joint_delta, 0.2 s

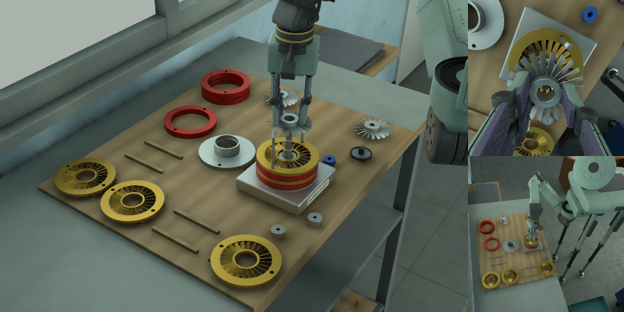R joints 60 113 -60 130 -53 96 -37, 515 76 176, 0 0 -100, -91 -42 0, 32. Torso joints 618. Base. Camera 23 911 780, 48 -65 -59, -81 -59 -1

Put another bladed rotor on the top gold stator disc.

R500481459535460469511490
